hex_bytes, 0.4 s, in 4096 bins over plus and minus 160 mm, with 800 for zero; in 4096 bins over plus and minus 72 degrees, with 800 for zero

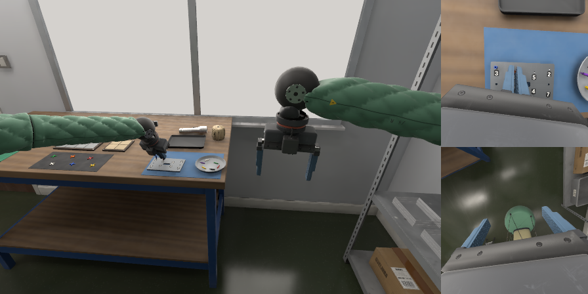R 158 321 464, 0 100 0, 98 0 -19, 110. L -265 520 881, 14 87 47, 96 0 -29, 4. Camera 551, 0 47 88, 100 0 0

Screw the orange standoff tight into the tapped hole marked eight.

8048008018008008000008047F4806676806AB8FF6
